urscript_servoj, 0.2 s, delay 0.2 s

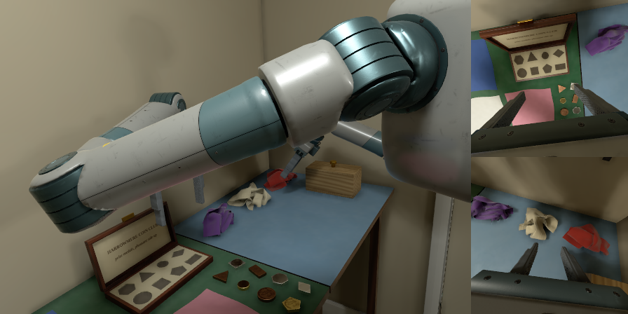R joints 37 19 -27 86 37 -76 -7, 768 -153 122, 48 32 -82, 55 -83 0, 60. L joints 50 59 -49 117 74 -103 73, 515 369 217, 0 0 -100, 41 -91 0, 128. Torso joints 816. Base. Camera -258 605 589, 85 -44 -30, -48 -87 -8
servoj([0.6450, 0.3265, -0.4790, 1.4958, 0.6432, -1.3219, -0.1259]) # right
rq_move(136) # right
servoj([0.8667, 1.0333, -0.8549, 2.0348, 1.2984, -1.7899, 1.2716]) # left
rq_move(0) # left
set_torso([0.816])
set_base([0.000, 0.000, 0.0000])

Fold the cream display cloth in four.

servoj([0.7032, 0.2758, -0.5069, 1.3151, 0.6675, -1.2431, -0.2289]) # right
rq_move(156) # right
servoj([0.8657, 1.0325, -0.8557, 2.0320, 1.2971, -1.7879, 1.2697]) # left
set_base([0.000, 0.000, 0.0003])
